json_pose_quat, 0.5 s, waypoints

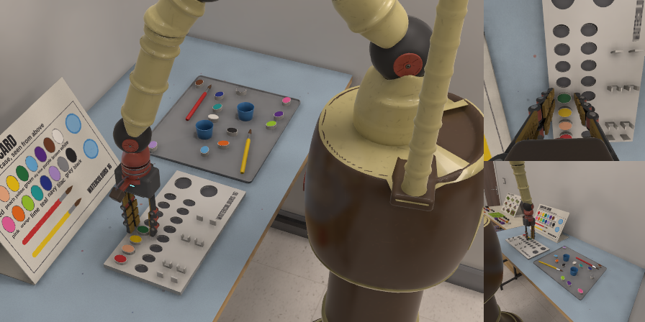R 569 122 37, 0 0 -100, -98 19 0, 42. Base. Camera 63 1256 1284, 17 -74 -65, -97 -23 1
{"arm": {"position": [0.569, 0.122, 0.037], "rotation": [0.000, -0.638, 0.770, -0.002], "gripper": 0.042}, "base": [0.000, 0.000, 0.000]}

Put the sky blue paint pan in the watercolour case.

{"arm": {"position": [0.561, 0.079, 0.078], "rotation": [0.000, -0.600, 0.800, -0.001]}, "base": [0.000, -0.001, 0.000]}
